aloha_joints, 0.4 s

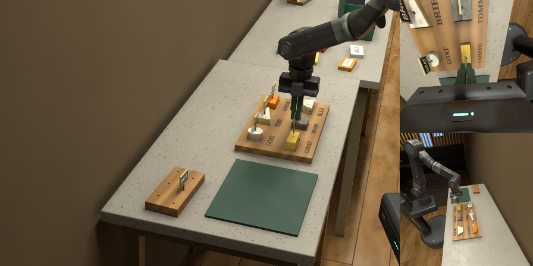R joints 39 32 88 3 61 -112, 389 -337 120, 2 5 -100, -95 31 0, 3. Torso joints 449. Base. Camera 717 1394 991, -3 -88 -48, -100 1 3
[0.682, 0.559, 1.536, 0.055, 1.065, -1.960, 0.03, 0.449, 0.000, 0.000, 0.000]

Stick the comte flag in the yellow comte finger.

[0.679, 0.567, 1.544, 0.055, 1.048, -1.958, 0.00, 0.449, 0.000, 0.000, 0.000]
